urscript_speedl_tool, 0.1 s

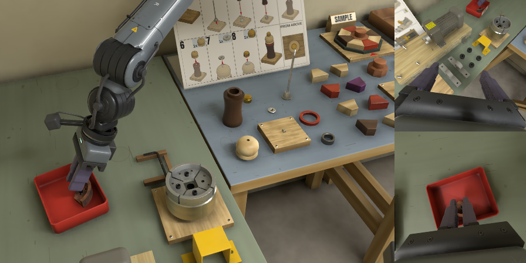R -259 650 578, -46 87 -19, -38 0 93, 16. L 161 491 218, -62 72 31, 54 11 83, 94. Base. Camera 705, 0 66 75, 100 0 0

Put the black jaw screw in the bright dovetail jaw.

speedl(in_tool([-0.025, 0.001, 0.042, 0.02, 0.00, -0.03]), a=5) # right
rq_move(216) # right
speedl(in_tool([0.000, 0.000, 0.000, 0.00, 0.00, 0.00]), a=5) # left
rq_move(0) # left
set_base([0.000, 0.000, 0.00])
